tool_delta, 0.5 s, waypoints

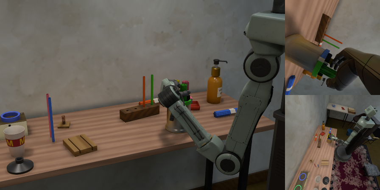R 182 610 1641, 72 20 67, -68 -1 73, 41, tips 17 26 148, 28 85 150, 6 87 150, -13 46 71. Camera 814, 0 36 93, 100 0 0

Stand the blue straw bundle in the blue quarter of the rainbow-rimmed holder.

R462502470501508503503t502499500i503503500m503501500r500503509
